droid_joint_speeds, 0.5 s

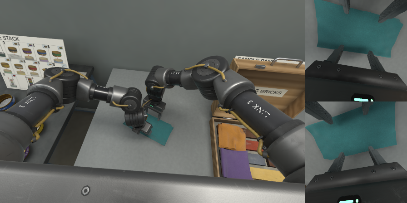R joints 74 -13 -125 52 -54 15 8, 494 31 50, -15 8 -99, 45 89 0, 73. L joints 63 14 -107 100 -65 -37 144, 405 76 52, 15 -8 -99, -46 -89 0, 73. Torso joints 935. Base. Head 4 57. Camera 120 5 777, 54 4 -84, 7 -100 0

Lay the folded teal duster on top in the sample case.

[-0.19, -0.11, 0.02, -0.40, -0.07, 0.04, -0.31, 0.31, -0.10, -0.03, -0.03, -0.18, 0.15, -0.02, -0.12, 0.33, -0.001, 0.000, 0.000, 0.000, 0.00, 0.00]
